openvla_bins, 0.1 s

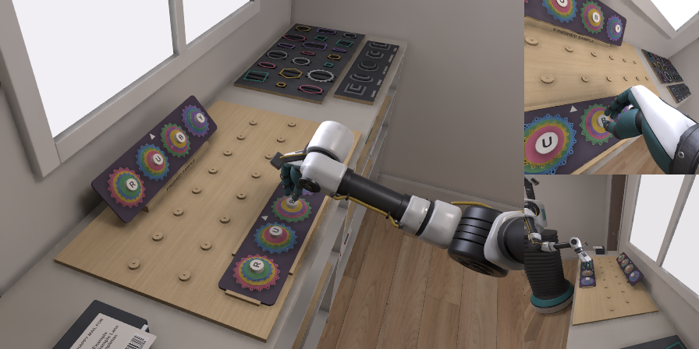R 71 41 1076, -3 79 61, -38 -57 73, 8, tips 15 36 125, 23 58 126, 6 59 126, -10 40 66, -21 39 59. Base. Camera 756, 2 -79 -61

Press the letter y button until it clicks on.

130 124 132 128 128 128 20 128 128 128 128 128 128 128 128 128 128 128 128 128 128 128 128 128 128
